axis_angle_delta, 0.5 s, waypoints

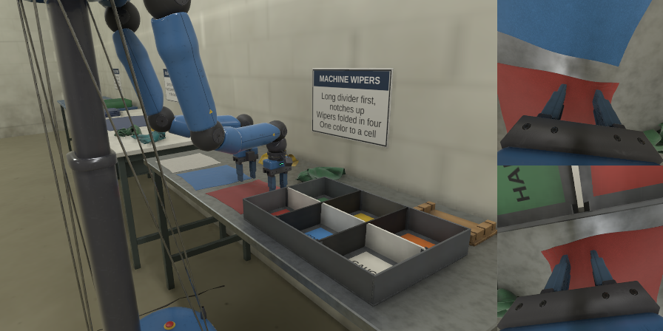R 476 -106 37, 1 0 -100, -100 0 -1, 39. L 469 101 38, 0 0 -100, 100 1 0, 51. Base. Camera -264 -1117 512, 50 82 -29, 85 -53 -5

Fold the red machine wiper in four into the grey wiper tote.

right position: -4.7 0.6 -0.7; rotation: 0.35 0.51 0.78 1.0; gripper: 6.5
left position: -4.6 -0.9 -0.8; rotation: 0.01 0.05 1.00 0.7; gripper: 6.5
base: 0.0 0.0 0.0
